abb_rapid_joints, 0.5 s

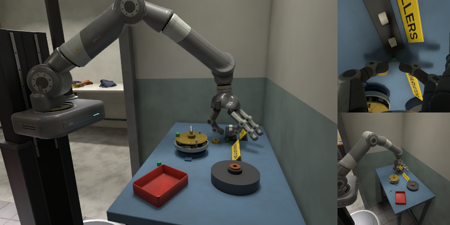R joints -27 48 3 80 -23 57 34, 648 315 37, 8 -2 -100, 96 -25 8, 23, tips 0 -24 158, 30 124 158, 0 22 161, -30 123 158. Torso joints 764. Base. Camera 781 -529 361, -41 87 -26, 91 41 -4
MoveAbsJ [-27.3,47.6,3.4,80.0,-22.8,57.2,33.8], vmax, fine, tool0;
g_MoveTo 22.8;
Set_thumb [0.0,-24.0,157.8];
Set_index [30.3,123.5,157.6];
Set_middle [0.0,22.1,160.6];
Set_ring [-30.3,123.4,157.7];
Set_torso [763.6];
Set_base [0.0,0.0,0.0];

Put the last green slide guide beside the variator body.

MoveAbsJ [-29.1,29.5,-2.3,99.6,-18.9,57.0,51.4], vmax, fine, tool0;
g_MoveTo 21.8;
Set_thumb [0.0,-23.4,157.8];
Set_index [30.3,124.0,157.2];
Set_middle [0.0,21.1,160.5];
Set_ring [-30.3,124.8,157.3];
